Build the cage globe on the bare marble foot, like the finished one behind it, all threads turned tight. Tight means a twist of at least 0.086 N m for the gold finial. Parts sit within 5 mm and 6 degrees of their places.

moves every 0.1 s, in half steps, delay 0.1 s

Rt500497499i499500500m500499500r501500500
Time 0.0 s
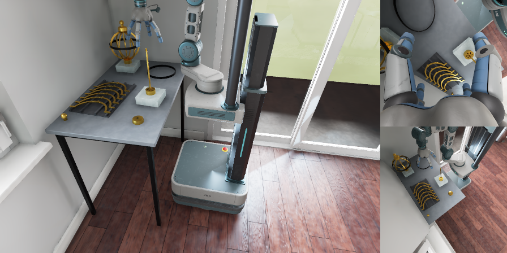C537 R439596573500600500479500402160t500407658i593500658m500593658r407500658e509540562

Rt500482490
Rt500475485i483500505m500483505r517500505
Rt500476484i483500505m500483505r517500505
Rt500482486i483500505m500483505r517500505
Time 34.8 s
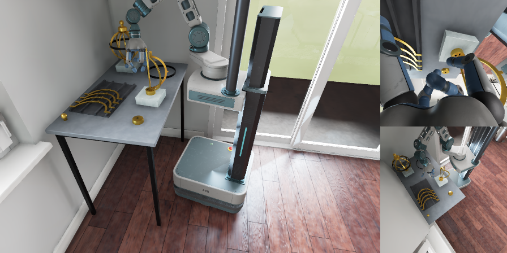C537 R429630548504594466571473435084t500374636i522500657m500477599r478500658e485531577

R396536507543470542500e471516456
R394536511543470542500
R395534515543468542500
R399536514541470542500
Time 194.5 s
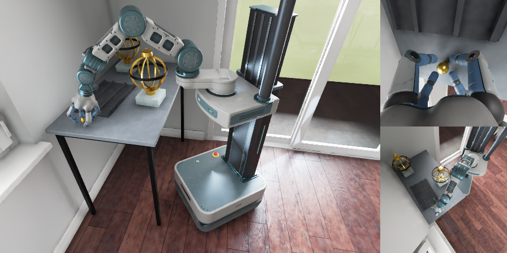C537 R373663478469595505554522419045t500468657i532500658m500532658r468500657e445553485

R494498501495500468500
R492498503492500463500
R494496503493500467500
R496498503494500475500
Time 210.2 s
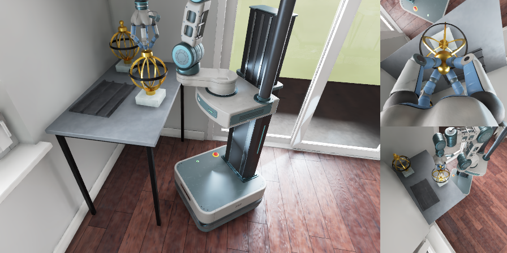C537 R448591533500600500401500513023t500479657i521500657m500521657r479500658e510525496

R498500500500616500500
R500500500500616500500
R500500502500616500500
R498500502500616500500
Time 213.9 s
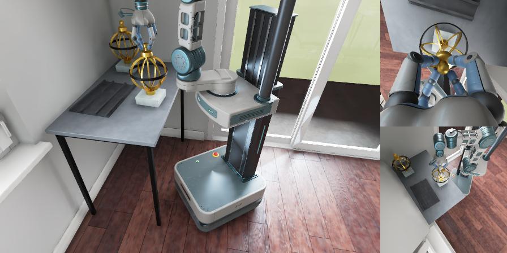C537 R448591533500600500556500583034t500473657i527500657m500527657r473500657e504524488

R500500500500386500500
R500500502500386500500
R500500502500388500500
R500500500500388500500
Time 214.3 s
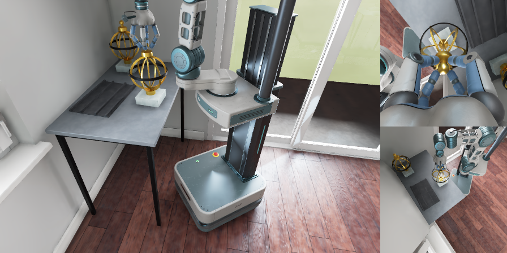C537 R448591533500600500486500599034t500473657i527500657m500527657r473500657e505525490

R500500500500386500500
R500500500500386500500e516502524
R500500500500386500500
R502500500500386500500
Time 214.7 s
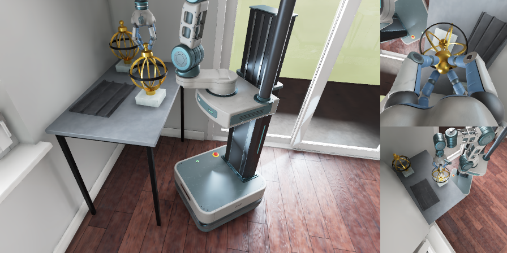C537 R448591533500600500417500556034t500473657i527500657m500527657r473500657e508525494

R500500500500386500500
R500500500500388500500
R500500500500388498500
R500500500500386500500
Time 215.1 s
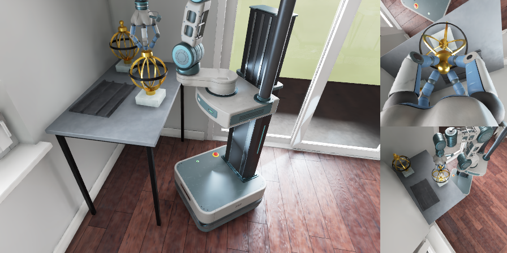C537 R448591533500600500403500477034t500473657i527500657m500527657r473500657e511525499

R500500500500386500500
R500500500500386500500
R500500500500386500500
R500500500500388500500
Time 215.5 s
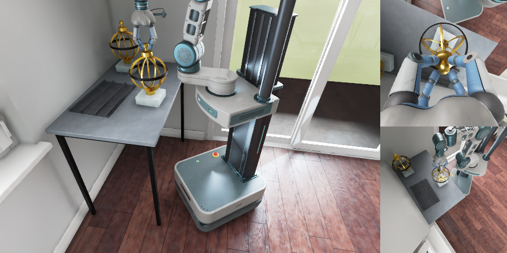C537 R448591533500600500452500412034t500473657i527500657m500527657r473500657e514526505

R500500500500388500500
R500500500500412500500
R500500500500456500500
hold
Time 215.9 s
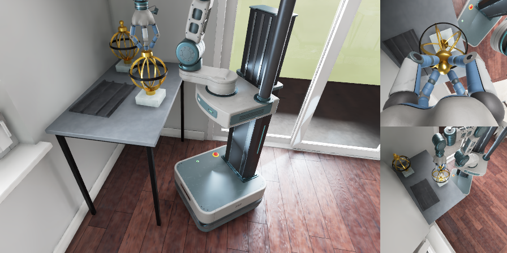C537 R448591533500600500527500404034t500473657i527500657m500527657r473500657e516526511

R500498500
hold
Rt500505500i495500500m500495500r505500500
hold
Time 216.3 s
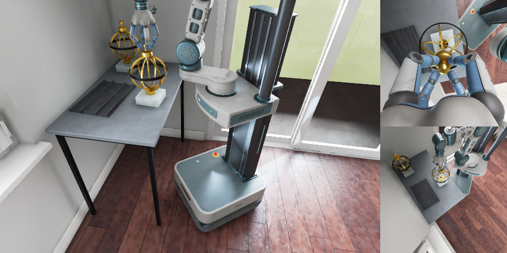C537 R448591533500600500532500405034t500473657i527500657m500527657r473500657e516526511

Rt500505500i495500500m500495500
Rt500505500i495500500m500495500r505500500
Rt500505500i495500500m500500499r505500500
Rt500501499i498500499m500497499r502500499
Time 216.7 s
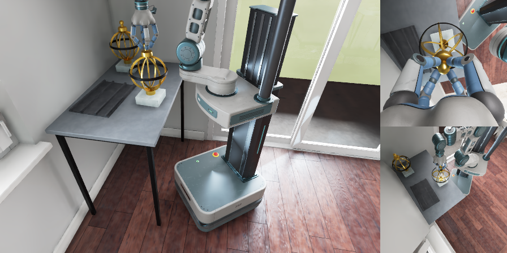C537 R448591534500600500531500405025t500479658i522500658m500523658r478500658e516526511

Rt500503497i493500496m500492496r506500496
Rt500506496i489500494m500487494r511500494
R500500500500506500500m500488495
R500500500500546500500r510500496
R500500500500588500500
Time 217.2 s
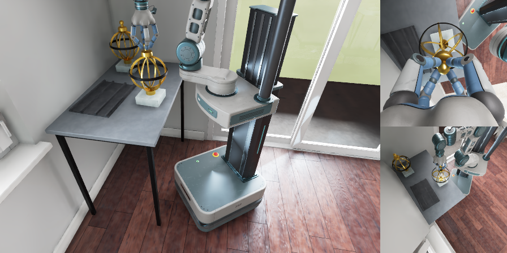C537 R448591533500600500530500405023t500479657i521500657m500522657r479500657e516526511

R500500500500610500500
R500500500500614500500
R500500500500614500500
R498500500500614500500
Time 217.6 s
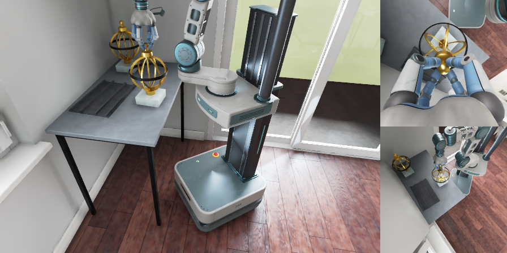C537 R448591533500600500459500409023t500479657i521500657m500521657r479500657e514526505

R498500500500614500500
R498500500500614500500
R498500500500614500500
R498500500500614500500
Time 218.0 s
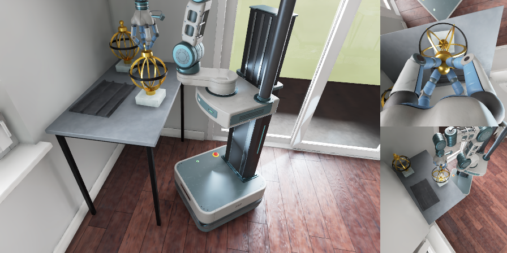C537 R448591533500600500405500469023t500479657i521500657m500521657r479500657e511525499

R498500502500614500500
R498500502500614498500
R498500502500614498500
R500500502500614500500
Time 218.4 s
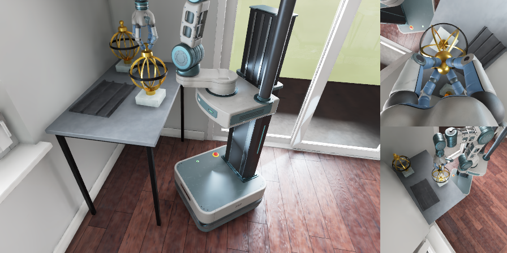C537 R448591533500600500414500550023t500479657i521500657m500521657r479500657e508525494

R500500502500614500500
R500500502500614500500
R500500502500614500500
R500500502502614500500
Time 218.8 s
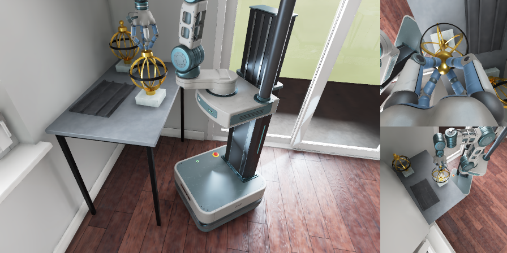C537 R448591533500600499479501598023t500479657i521500657m500521657r479500657e505525491

R500500502500614500500
R500500502500614500500
R500500502500614500500
R500500500500614500500
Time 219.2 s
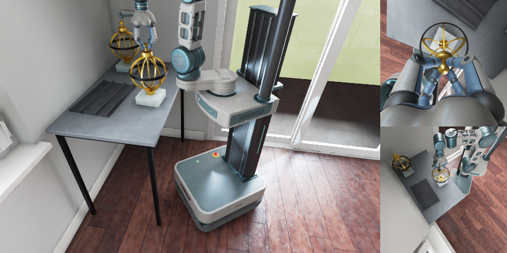C537 R448591533500600499559500581023t500479657i521500657m500521657r479500657e503524488

R500500500500614500500
R500500502500614500500
R500500500500614500500
R500500500500606500500
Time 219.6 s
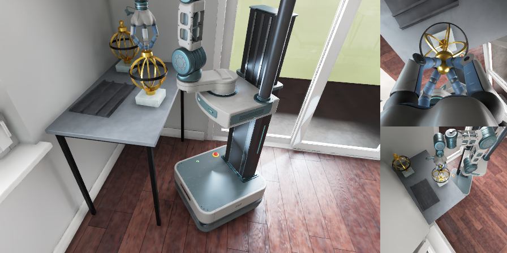C537 R448591533500600499599500510023t500479657i521500657m500521657r479500657e502524486

R500500500500568500500
R500500500500526500500
hold
hold
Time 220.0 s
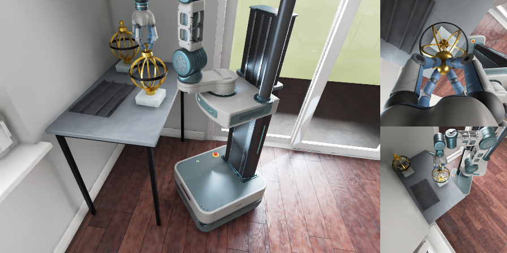C537 R448591533500600500592500460023t500479657i521500657m500521657r479500657e501524485

Rt500504499i492500497m500492497r508500497
Rt500501500i497500499m500497499r503500499
Rt500499500i501500500m500501500r499500500
Rt500497500i503500500m500503500r497500500
Rt500496500i504500500m500504500r496500500
hold
Ri503500500m500503500
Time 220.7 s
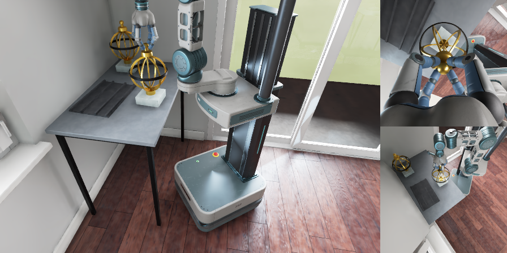C537 R448591533500600500592500460030t500476657i524500657m500525658r475500657e501524485

Rt500498500i502500500r498500500
R500500500500492500500
R500500500500452500500i501500500
R500500500500410500500
R500500500500388500500
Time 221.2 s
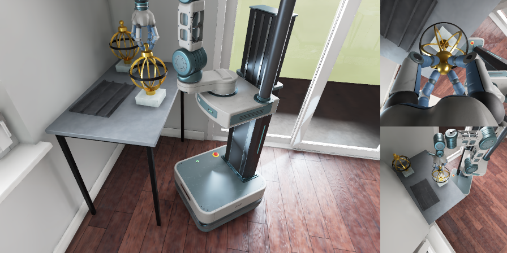C537 R448591533500600499596500474034t500473657i526500658m500527658r473500657e501524485

R500500500500382500500
R500500500500382500500
R500500502500382500500
R500500500500382500500
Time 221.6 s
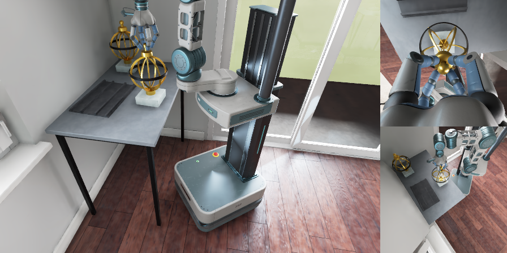C537 R448591533500600500578500563035t500473657i527500658m500527658r473500657e503524487

R500500500500382502500
R500500500500382502500
R500500500500382500500
R500500500500382498500
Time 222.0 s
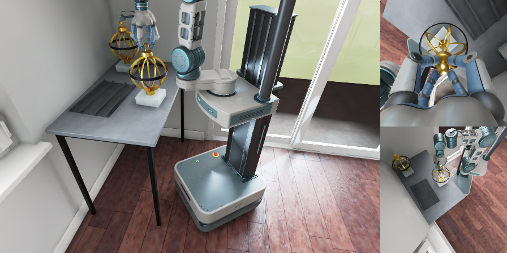C537 R448591533499600500513500599035t500473657i527500658m500527658r473500657e504524489

R500500500500382500500
R500500500500382500500
R500500500500382500500
R500498500500382500500e516502526
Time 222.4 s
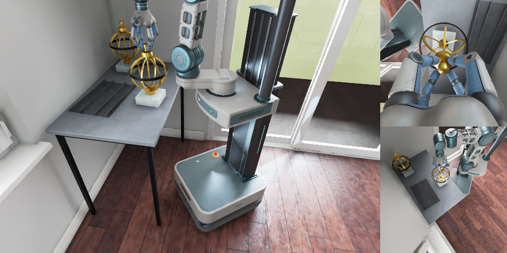C537 R448592533500600500433500574035t500473657i527500658m500527658r473500657e507525492

R500500502500384500500
R502500502500384500500
R500500500500382500500
R500500498500382500500
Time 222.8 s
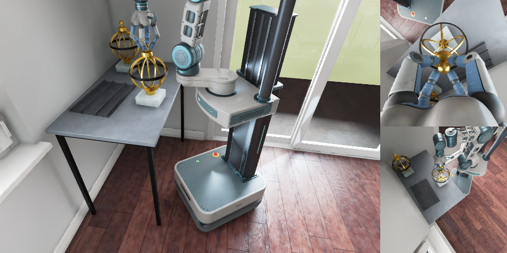C537 R448591534500600500400500497035t500473657i527500658m500527658r473500657e510525497

R500500500500382500500
R500500500500382500500
R500500500500382500500
R500500500500382500500
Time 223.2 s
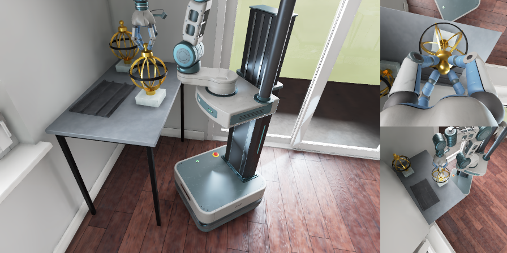C537 R448591533500600500438500422035t500473657i527500658m500527658r473500657e513526503

R500500500500390500500
R500500500500432500500
R500500500500474500500
hold
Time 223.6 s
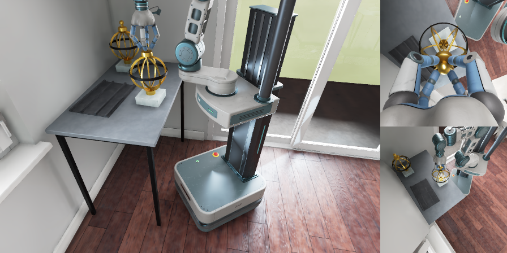C537 R448591533500600500505500400035t500473657i527500658m500527658r473500657e515526509

hold
hold
Rt500504500i495500500m500495500r505500500
hold
Rt500504500i495500500m500495500r505500500
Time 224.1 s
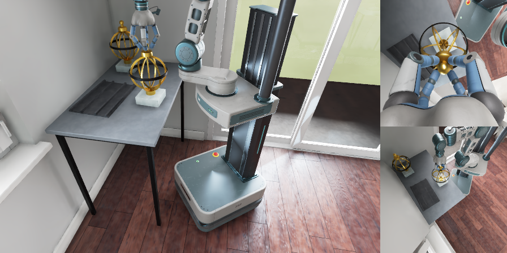C537 R448591533500600500507500400031t500475657i525500658m500525658r475500658e515526509

Rt500505500i495500500m500495500r505500500
Ri499500500m500499500r505500500
Rt500501500i498500499m500498499r502500499
R500500500t500503498i493500497m500493497r506500497
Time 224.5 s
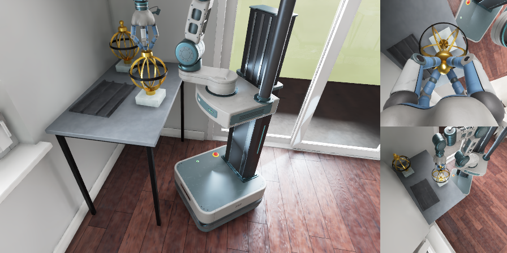C537 R448591533500600500507500400025t500479658i523500658m500523658r478500658e515526509

Rt500505497i489500495m500488495r510500495
R500500500500526500500t500504498i491500496m500491496r508500496
R500500500500572500500
R500500500500606500500t500504498m500491496
R500498500500618500500t500505498i490500496m500490496r509500496
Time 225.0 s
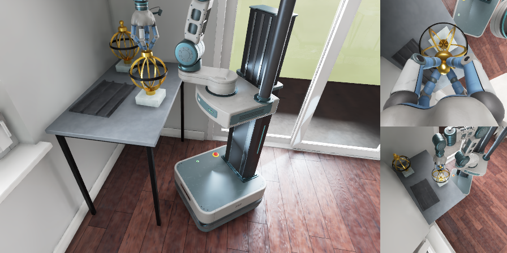C537 R448592533500600500484500401024t500479657i522500658m500522658r479500657e515526507

R500498500500620500500i489500495m500489495r510500495
R500500500500620500500t500506497r511500495
R500500500500618500500
R500498500500618500500
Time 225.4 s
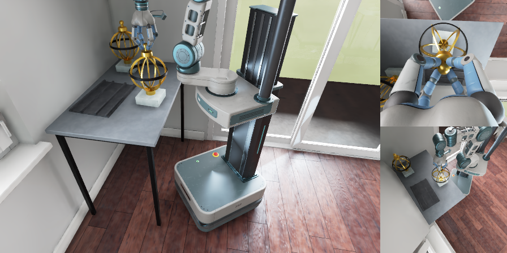C537 R448592533500600500409500459023t500479657i521500657m500521658r479500657e511525499

R500498500500618500500
R500498500500620500500
R500498500500620500500
R498498500500618500500
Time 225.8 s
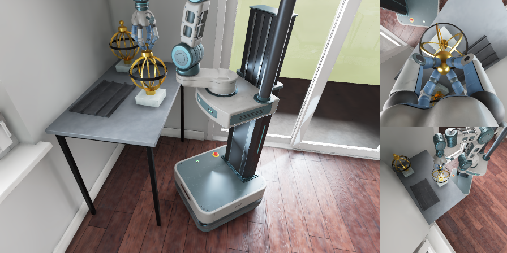C537 R448592533500600500406500533023t500479657i521500657m500521658r479500657e509525495

R498498500500618500500
R500498500500618500500
R500498502500618500500
R500498502500618500500
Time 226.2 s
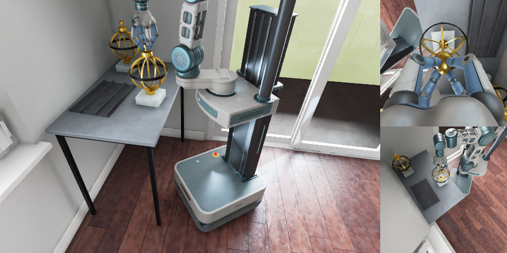C537 R448592533500600500465500594023t500479657i521500657m500521657r479500657e506525491

R500498500500620500500
R500498500500620500500
R500498502500618500500
R500498502500618500500
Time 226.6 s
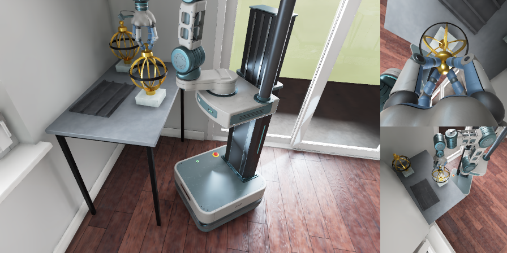C537 R448592533500600500549500587023t500479657i521500657m500521657r479500657e504524488

R500498502500620500500
R500498502500620500500
R500500500500618500500
R500498500500618500500
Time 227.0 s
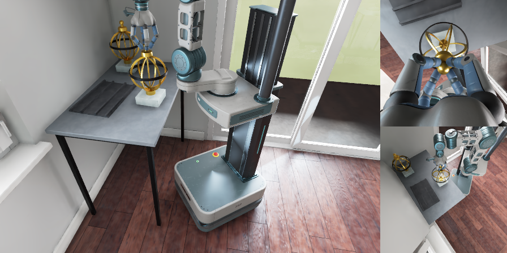C537 R448592533500600500598500519023t500479657i521500657m500521657r479500657e502524486

R500498502500594500500
R500498502500548500500
hold
hold
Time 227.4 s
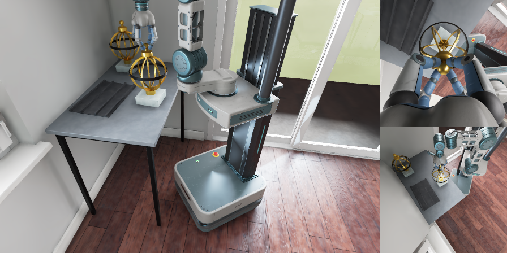C537 R448592533500600499590500456023t500479657i521500657m500521657r479500657e501524485

hold
Rt500503499i494500498m500494498r505500498
Rt500501500i499500500m500501500r499500500
Rt500498500i502500500m500502500r498500500
R500500500t500496500i504500500m500504500r496500500
hold
Rt500498500i503500500
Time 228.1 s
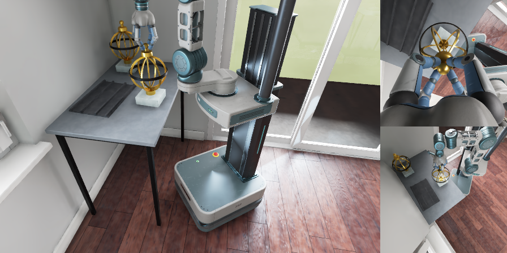C537 R448592534500600500590500456028t500477657i523500658m500524658r476500658e501524485

Rt500499500i503500500m500502500r498500500
Rt500499501
R500500500500474500500
R500500500500426500500t500498501
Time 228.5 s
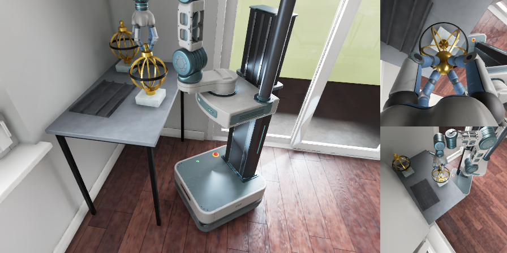C537 R448592533500600500591500458033t500474657i527500658m500527658r473500658e501524485

R500500500500392500500t500499500
R500500500500382500500
R500500500500382500500
R500500500500380500500
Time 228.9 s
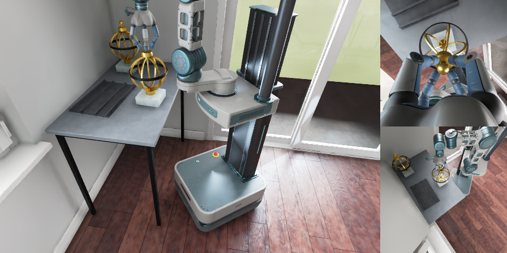C537 R448592533500600500595500532035t500473658i527500658m500527658r473500658e502524486

R500500500500380500500
R500500500500380500500
R500500500500382500500
R500500500500382500500
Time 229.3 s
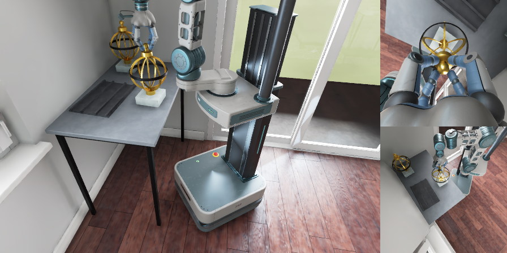C537 R448592533500600500536500593035t500473658i527500658m500527658r473500658e503524488

R500498500500380500500
R500498500498380500500
R500500500498380500500
R500502502500382500500
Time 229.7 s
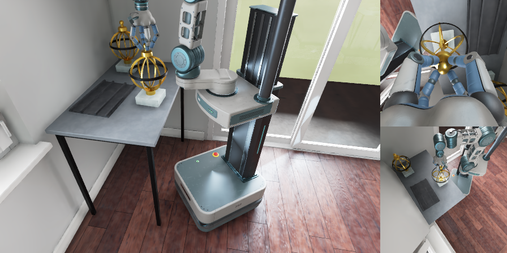C537 R448592533500600500451500587035t500473658i527500658m500527658r473500658e506524490

R500500500500382500500
R500500500500380500500
R500500500500380500500
R500500500500382500500e519504529
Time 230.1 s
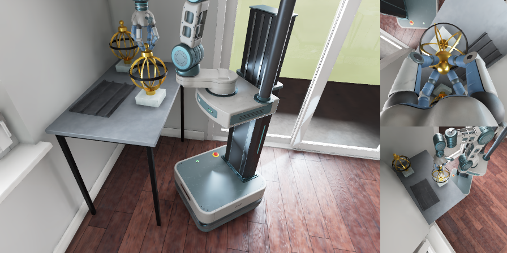C537 R448592533500600500400500507035t500473658i527500658m500527658r473500658e509525495

R500500500500382500500
R500500502500380500500
R500500500500406500500
R500500500500454500500
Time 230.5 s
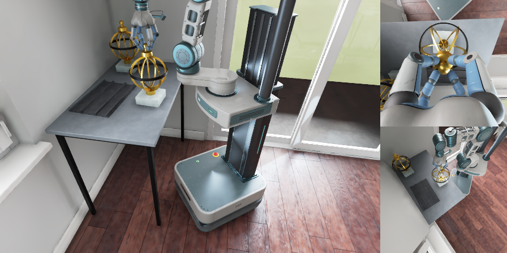C537 R448592534500600500422500438035t500473658i527500658m500527658r473500658e512526501

hold
hold
Rt500506500i495500500m500494500r505500500
hold
Rt500506500i494500500m500494500r505500500
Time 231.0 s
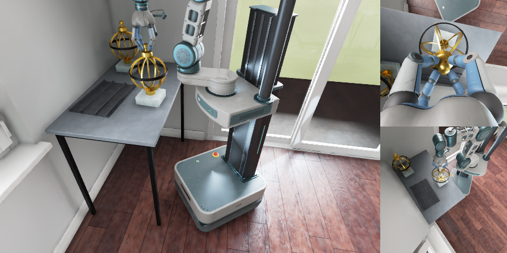C537 R448592534500600500429500429033t500474658i527500658m500526658r474500658e512526502

Rt500506500i494500500m500494500r506500500
Rt500501500i499500500m500499500r505500500
R500500500t500503499i497500499m500496498r502500499
Rt500505497i492500496m500491496r506500497
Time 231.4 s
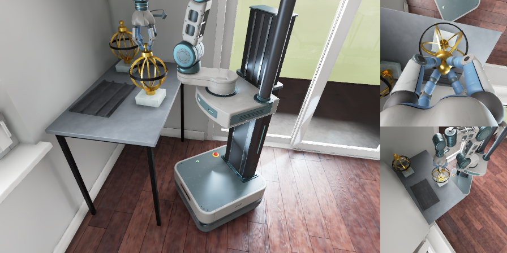C537 R448592534500600500429500429024t500479658i523500658m500522658r479500658e512526502

Rt500508496i488500494m500487494r509500495
R500500500500506500500t500507497i490500496m500490496r508500496
R500498500500544500500t500506497i491500496
R500498500500584500500
R500500500500606500500m500489495
